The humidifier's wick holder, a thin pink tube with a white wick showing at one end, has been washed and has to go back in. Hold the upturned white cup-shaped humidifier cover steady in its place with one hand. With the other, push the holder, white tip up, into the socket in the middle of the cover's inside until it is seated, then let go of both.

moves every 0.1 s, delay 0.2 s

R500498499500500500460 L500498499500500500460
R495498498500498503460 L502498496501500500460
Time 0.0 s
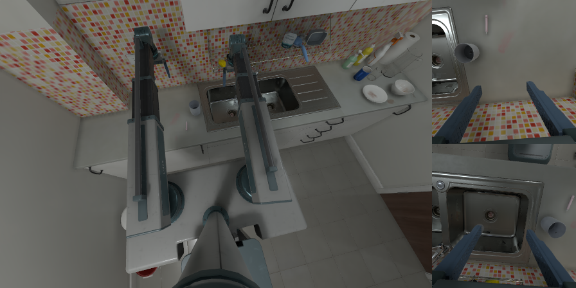C568 R522671418500600499402500479080e526608392 L416671432500600501402500480080e421608406

R487498496500495507460 L505498490503501500460
R479496494500491512500 L508498483505501501500
R471493493500488517462 L510497478507502501460
R467490493501486520500 L512496477508502501467
R465487492502486520500 L512496476509502501500
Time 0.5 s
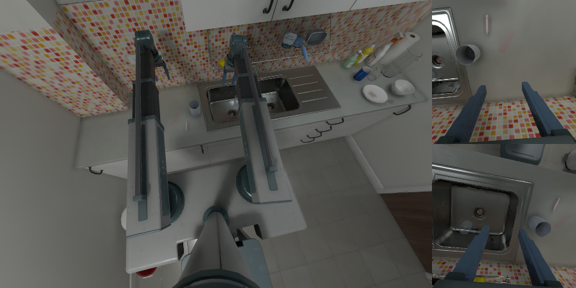C568 R512669416479598498408480465030e527608392 L420671425499600509402501482042e424608396

R465484492503486520500 L512496477508502501500
R466482492505487520500 L512496476508502501500
R467479493506487520500 L512495477508502502500
R467476492506487520500 L512494477508502502500
R467473493507488520500 L512494477508502501500
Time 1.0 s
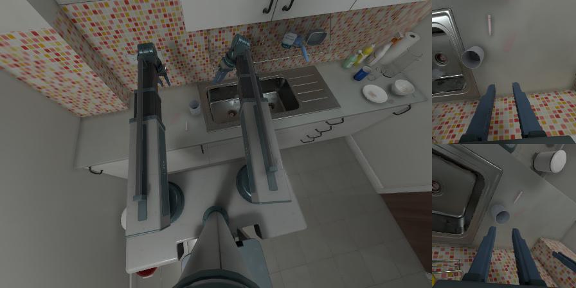C568 R495662412449586496430456444028e529608389 L426669414498597523401501486030e431608374

R467471493508488520500 L511493477508502501500
R467469492509488520500 L511493477508502501500
R467467492510489520500 L511493477507502501500
R467466492510490520500 L511493478507502501500
R468465493510490520500 L511492478508502501500
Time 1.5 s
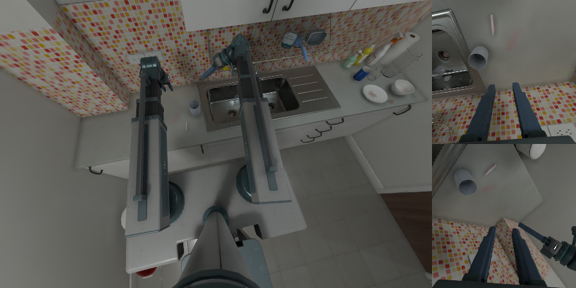C568 R475646408420560492467446422028e528608388 L432666401497593538401501490030e437608354

R468464493510490520500 L511491478508502501500
R468463492511490520500 L511491478507502501500
R472465493510491518500 L510492480506502500500
R477471494508494515500 L508493483505502500500
R483477496506496511500 L506494488504501501500
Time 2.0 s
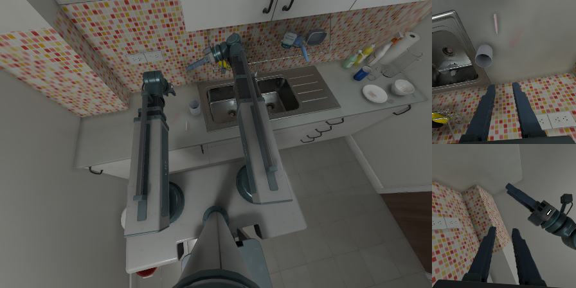C568 R460629406407534486497456410028e522608389 L438663391497587549400500493030e442608335

R489483496504497508500 L505496491503500500500
R494490497502498504500 L503497495502500500500
R498495498501499502500
hold
hold
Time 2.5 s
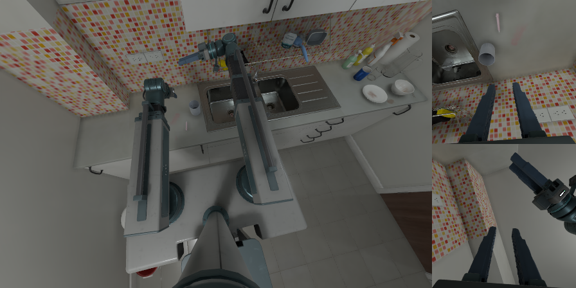C568 R455622405404523483507462408028e519608390 L440661387497585553400500494030e444608329

hold
hold
R500499498 L500499498
R500498497 L500499497
hold
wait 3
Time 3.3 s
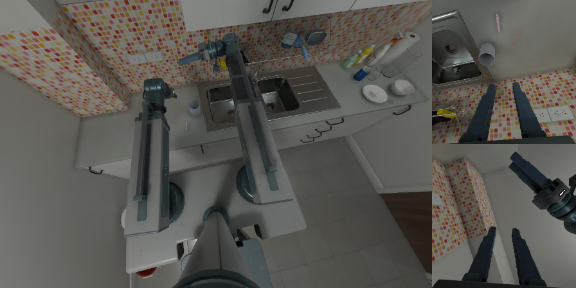C568 R455622404404522483507462408028e519608390 L440661387497585553400500494030e444608328

R500501498 L500501499
R500504498e500506500 L500504499e500506500
R500508499e500510500 L500508498e500510500
R501512499e500513500 L501512498e500513500
R501516498e500517500 L501516499e500517500
R500519498e500520500 L500519499e500520501
R500522499e499521500 L500522499e499521502
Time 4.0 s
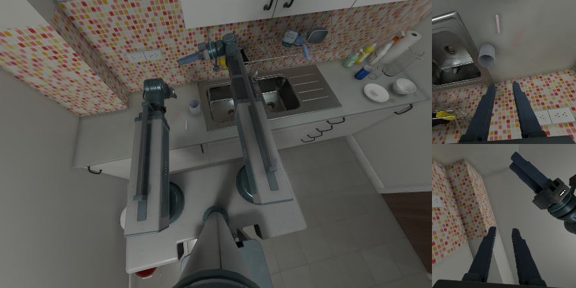C568 R455622404404523483507462408028e519609390 L440661387497585553400500494030e444609328

R500525499e499522500 L500526499e499522504
R500527499e499522500 L500527499e499522505
R500526498e499522500 L500527498e499522503
R500524498e500522500 L500526498e500522501
R501522498e500522500 L500524499e500522501
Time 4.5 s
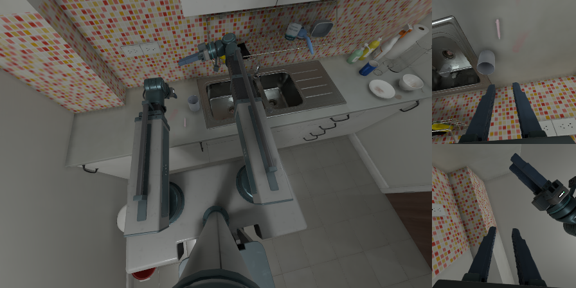C568 R455623404404524483507462408028e519608390 L440662387497586551400500494030e444608329

R501523499e500522500 L501526499e500522501
R500523499e500522500 L501525499e500522501
R500523499e499522500 L500525499e500522501
R500523498e500522500 L500525499e499522501
R500523498e500522500 L500525499e499522501
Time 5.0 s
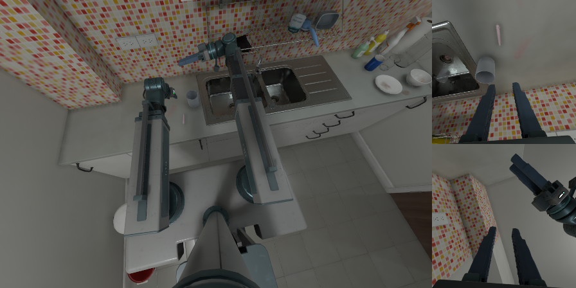C568 R455623404404524483507462408028e519609390 L440662387497586551400500494030e444609329

R500524499e500522500 L500526498e499522501
R500522499e500522500 L500524498e500522500
R500522499e500522500 L500524499e500522500
R501523498e500522500 L500525499e500522501
R501524499e500522500 L501526499e500522502
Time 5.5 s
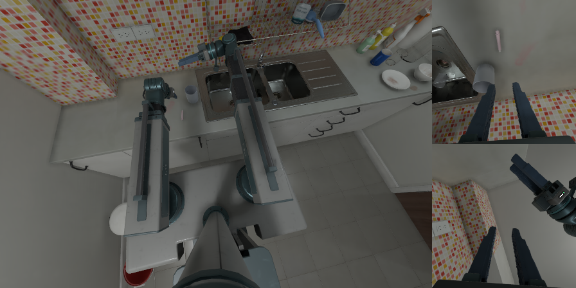C568 R455623404404524483507462408028e519609390 L440662387497586552400500494030e444609329

R500523499e500522500 L501525499e500522501
R500523499e500522500 L500525499e500522501
R500523498e500522500 L500524499e499522500
R500523498e500522500 L500525499e499522501
R500523499e500522500 L500525499e499522501
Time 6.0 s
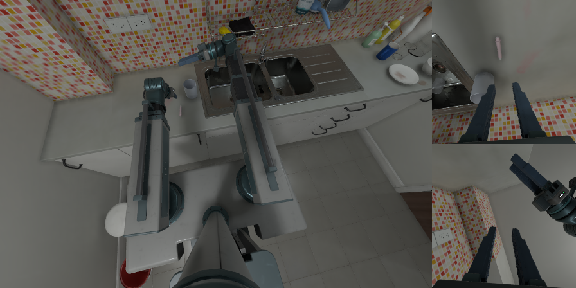C568 R455623404404524483507462408028e519609390 L440662387497586551400500494030e444609329

R500523499e500522500 L500525499e499522501
R500523499e500522500 L500525499e500522500
R500524498e500522500 L500526498e500522501
R500523499e500522500 L500524499e500522500
R501523499e500522500 L500524499e500522500
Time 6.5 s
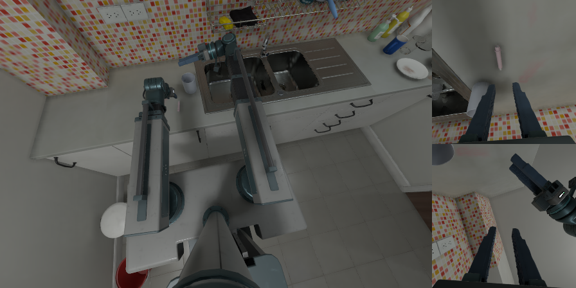C568 R455623404404524483507462408028e519609390 L440662387497586551400500494030e444609329

R501523499e500522500 L501525499e500522501
R500522499e500522500 L501524499e500522501
R500520499e500522500 L500522499e500522499
R500516499e501521500 L500518499e500521497
R500511498e501515500 L500512499e500515498
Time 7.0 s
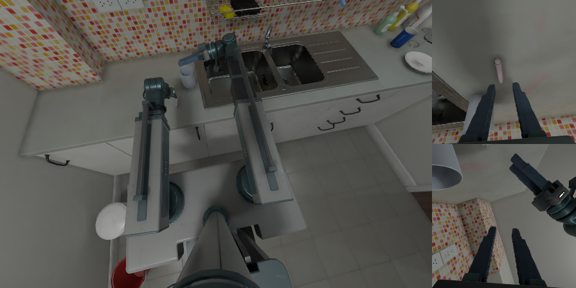C568 R455623404404524483507462408028e519609390 L440662387497585552400500494030e444609329

R500507498e500509500 L500507499e500509499
Re500504500 L500502499e499504500
R500500499 Le500501500
hold
hold
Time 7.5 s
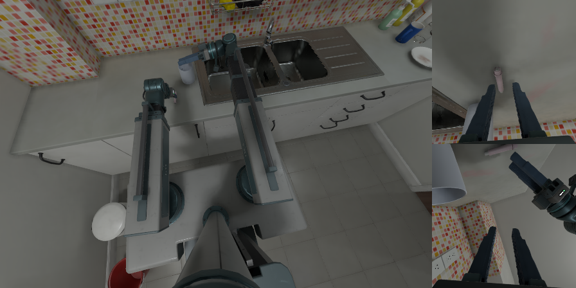C568 R455622404404523483507462408028e519608390 L440661387497585553400500494030e444608328

L505499502500501500500
L509499506
hold
L502499501
hold
L500499499
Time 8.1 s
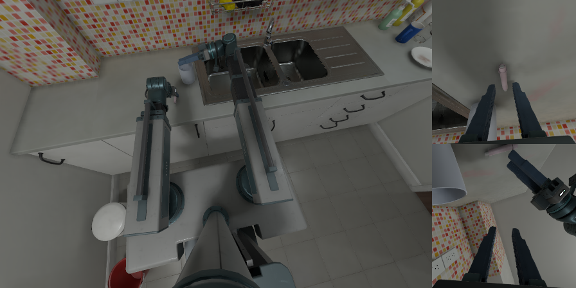C568 R455622404404523483507462408028e519608390 L442661389497585553400500495030e446608330

hold
R501503499e500505500 L500504499e500505500
R501511499e500513500 L500511499e500513500
R500516499e500518500 L500517499e500518500
R500515499e500516500 L500515499e500516500
R500508499e500510500 L500508499e500510500
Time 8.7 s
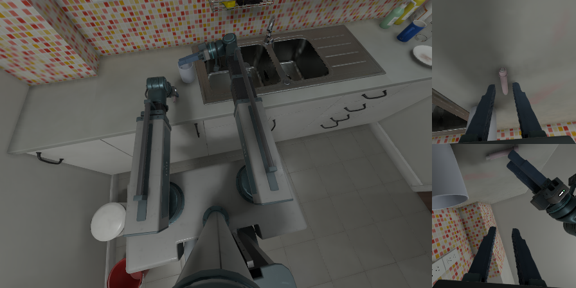C568 R455622404404522483507462408028e519608390 L442661389497585553400500495030e446608330

hold
hold
hold
L500499499
L500499499500500500479
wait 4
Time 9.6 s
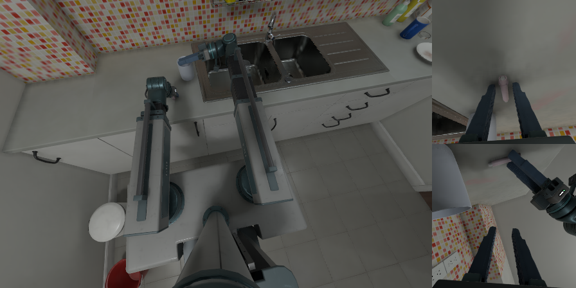C568 R455622404404522483507462408028e519608390 L442661389497585553400500495030e445608330

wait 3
L500499499500500500497
L500499499500500500497
L500499499500500500497
L500499499500500500497
L500499499500500500497
L500499499500500500497
R500496499 L500496499500500500497
R500491499e500492500 L500491499500500500497e500492500
R500484499e500486500 L500484499500500500497e500486500
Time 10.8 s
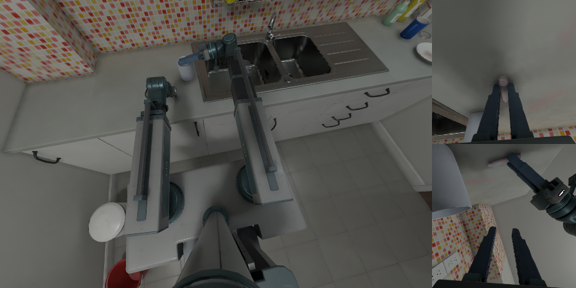C568 R455622404404522483507462408028e519608390 L442661389497585553400500495012e445608330

R500478498e500481500 L500478499500500500497e501481499
R500472498e501478500 L500472499500500500497e501478497
R500469499e501477500 L501469499500500500497e501477495
R500471499e501478501 L501470499499500500497e501478496
R500473499e500478500 L500472499499500500497e500478499
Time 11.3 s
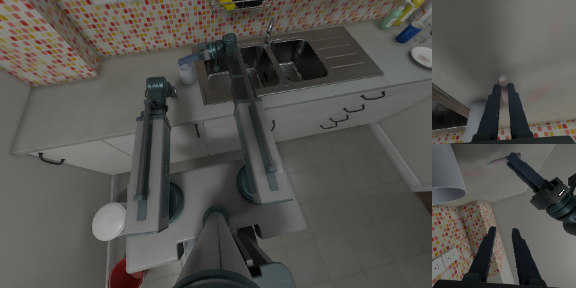C568 R455622404404522483508462408028e519607390 L442661389497584554400500495012e446607329

R500474499e500478500 L500472499498500500497e500478499
R500474499e500478500 L500472499498500500497e500478500
R500474499e500478500 L500473499498500500497e500478500
R501474499e500478500 L500473499498500500497e500478500
R501474498e500478500 L500473499498500500497e500478500
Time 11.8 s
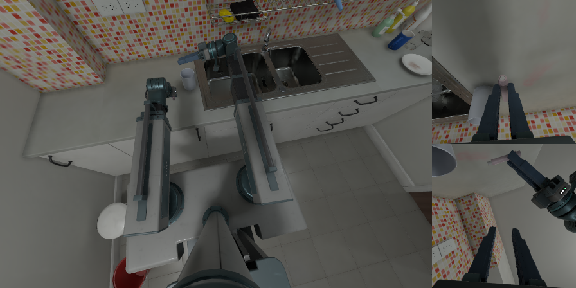C568 R455621404404521483508462408028e519607390 L442661389497584555400500495012e446607329

R500476498e500478499 L500474499498500500497e500478501
R500480499e499478500 L500479499498500500497e500478504
R500486499e499485500 L500486499499500500497e500485503
L501494499500500500497
L501499499500500500497
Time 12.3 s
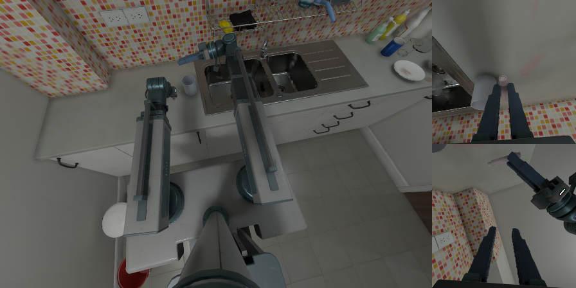C568 R455622404404522483507462408028e519608390 L442661389497585553400500495012e446608330

R500499499 L500499499500500500497
L500498499500500500497
L500498499500500500497
L500499500499501499497
R501499499 L500502501498505497497
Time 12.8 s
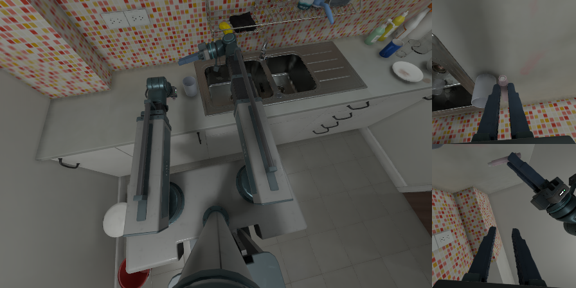C568 R455622404404523483507462408028e519608390 L442661389497585553400500495012e446608330

L500503504496510494497
R502499499 L501502506496515491497
R502499499 L501499508497519489497
R503499499 L501494508500520488497
L501489507503520488497
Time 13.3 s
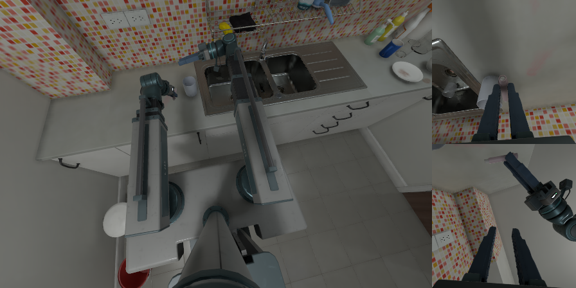C568 R455622404404523483507462408028e520608390 L442663391515587547401510512012e435608338

R502498499 L501484506506520488497
R502498499 L501481507509519489497
R503499500 L501478507511518489497
L501475506513518490500
R502499499 L501473505514517490500
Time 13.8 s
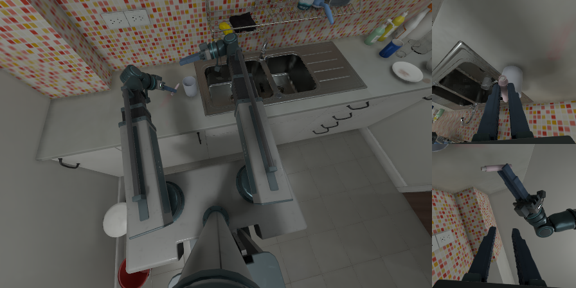C568 R457622404404523483507462408028e521608390 L442655396552574543419527551012e418608345

R502499499 L501472505515516491500
L501471505517514491500
R502499499 L501469506518514492500
L501468505519513492500
R502498499 L501469504518512493500
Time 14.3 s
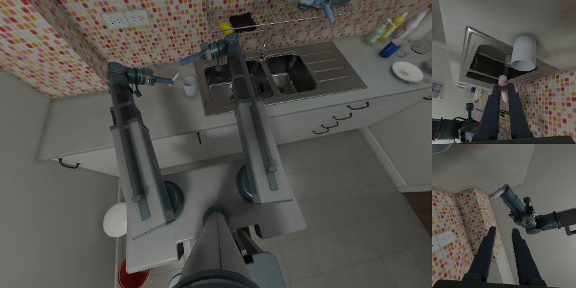C568 R457622405404523483507462408028e521608390 L443642399573553543439521577012e406608349

L500475503515510494500
R501499500 L501480503512507496500
R501499500 L501485502508505497500
L501490500505503498500
L500494499503501499500
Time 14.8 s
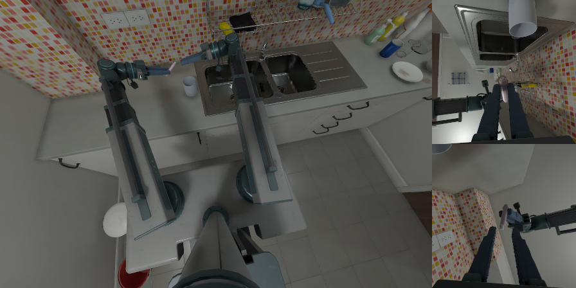C568 R458623405404523483507462408028e522608390 L443629401585533541456503590012e400608353

hold
hold
hold
R496498498
R490498497
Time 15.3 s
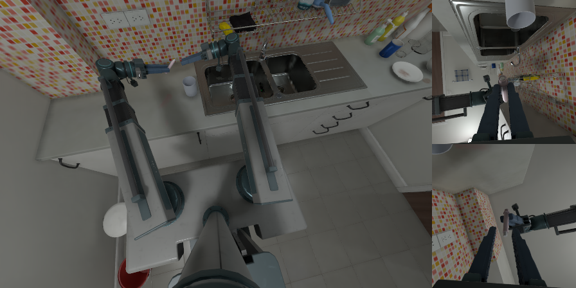C568 R458623405404523483507462408028e522608390 L443627401586530540458500591012e400608353

R487498496
R486498496
R485498496
R486498496
R489498497
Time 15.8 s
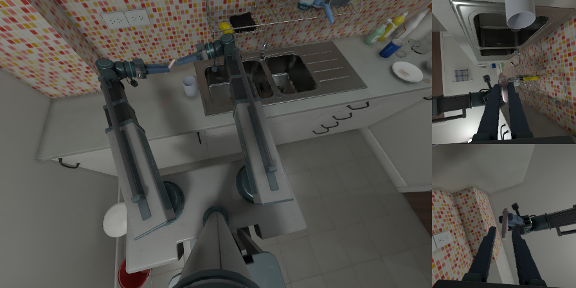C568 R450622403404523483507462408028e516608389 L443627401586531540458500591012e400608353

R492498497499500500500
R495498498 L501498499
R497498498
hold
L500498499
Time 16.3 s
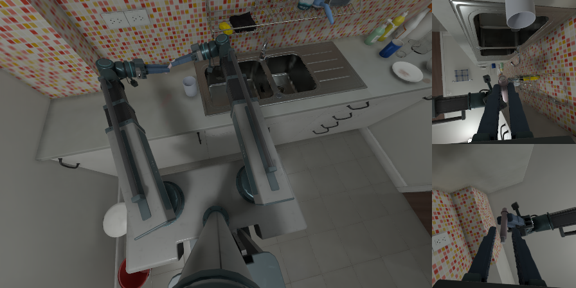C568 R447622403404522483507461408028e513608388 L443627401586530540458500591012e400608353

R500498499501500500472
hold
R501499499500500500500
R501499499
hold
hold
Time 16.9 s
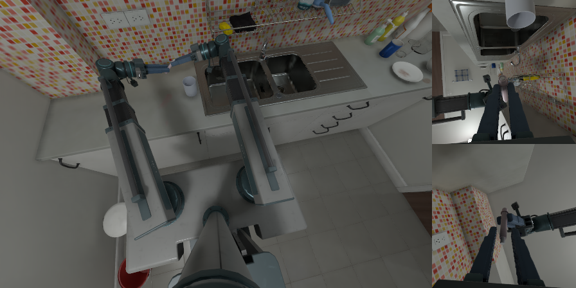C568 R447622403404522483507461408011e513608388 L443627401586530540458500591012e400608353

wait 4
L501498500
hold
hold
L501498500500500500510
L501498500500500500509
hold
R500498498
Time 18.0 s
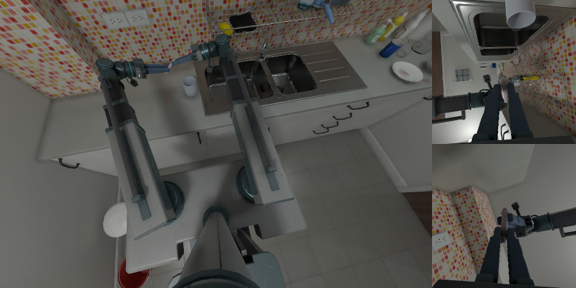C568 R447622403404522483507461408010e513608388 L443627402587530540458500591012e400608354

hold
hold
R502499499 L500499498
R509500500500501499500 L495500497
R515503502499503498500 L492502497499500501500
R515512505498507493500 L496508503496499503500
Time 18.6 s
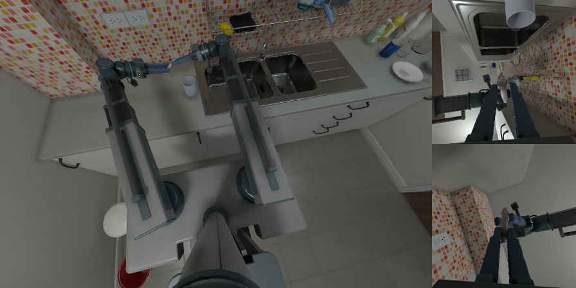C568 R447622402404523483507461408010e514608388 L443627402587530540458500591021e399608354

R512521508498510489500 L502515510493498506500
R509526509497511486500 L505518514493498507500
R507527509497511486500 L506518516493498508500
R506526508498511486500 L506519516493498508500
R506526508499512486500 L506519517492497509500
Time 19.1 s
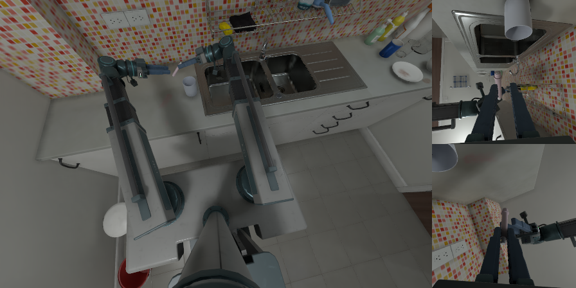C568 R454632407408538496486458410010e516608384 L442634406582541539456505589021e402608360

R505525509501512486500 L507519517493497509500
R505523510502512486500 L508519518494497509500
R505521510502512487500 L508519518494497510500
R505519510503513487500 L509519519494497510500
R505515510505512488500 L509518520495496510500
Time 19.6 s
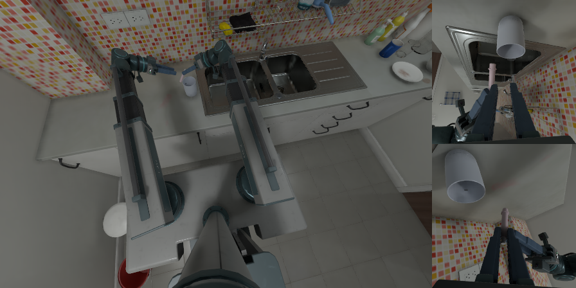C568 R456647413424562517454467418010e511608377 L446646417571561535449509586021e410608371

R505512511507512489500 L509518521496496511500
R505508511508512489500 L510517522496496511500
R505504511509511490500 L510515522497496511500
R504499509509509492500 L509511518498497510500
R503497507508507494500 L508508514499498508500
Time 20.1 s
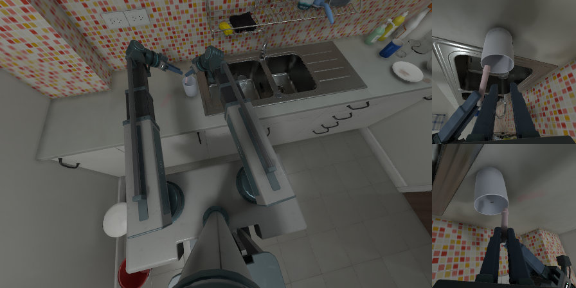C568 R459653418442572538434486426010e502608370 L451655428557575534443506582021e422608383

R502496505506505496500 L506504510500498506500
R502496503504503498500 L503502506500498504500
L502500502
hold
hold
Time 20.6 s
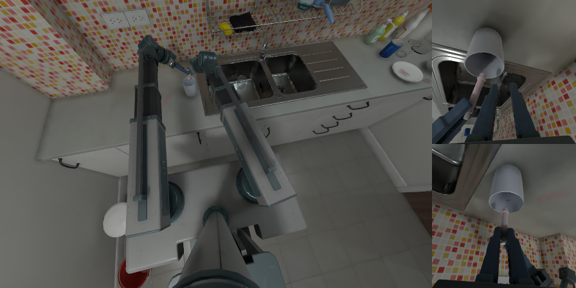C568 R460653422453571552426500433010e499608366 L454659434546582535439500579021e429608387

L500498499
R500499499 L500499499
R500503499e499505500 L500503499e500505501
R500511499e500513500 L500511499e500513501
R500519499e499520501 L500520499e500520502
R500524500e498522502 L500524500e501522502
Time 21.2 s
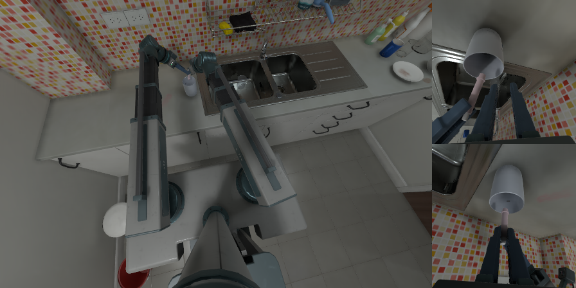C568 R460653422453571552426500433010e499608366 L454659434546582535439500579021e429608388

R501526499e498522502 L501526499e502522503
R501525499e499522501 L501525499e501522502
R501520499e500522499 L500520499e499522500
R500511499e501515498 L500511499e497515499
hold
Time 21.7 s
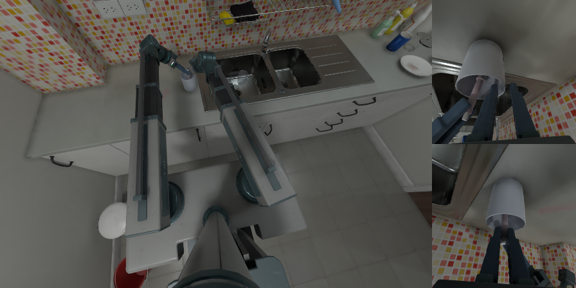C568 R460653422453572551426500433010e499607366 L454660434546582535439500579021e430607388

hold
hold
hold
R499501500500500499500 L500499499
R498503500499501498500 L500499499500501501485
R497505500497501497500 L499499499
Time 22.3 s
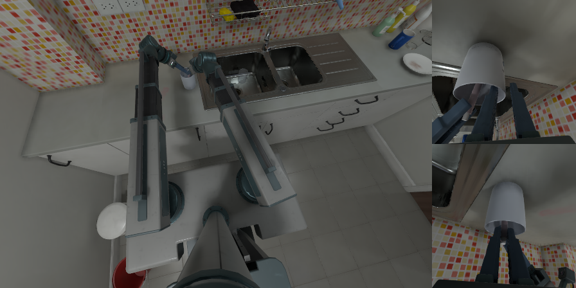C568 R460653422453571552426500433010e499608366 L454659434546582535439500579021e429608387

R496507501496500496500 L500499499
R497508502495500496500 L500499499
R498507502495500496500
R499505501496500496500
R499504500497500497500
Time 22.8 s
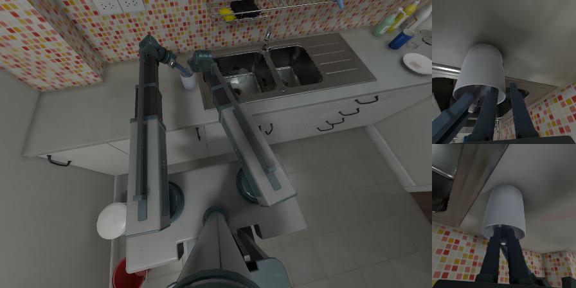C568 R458657423458578547425500433010e494608371 L454660434545582534440500580007e429608388

R499502500498500498500
hold
R500499499
R500499499
hold
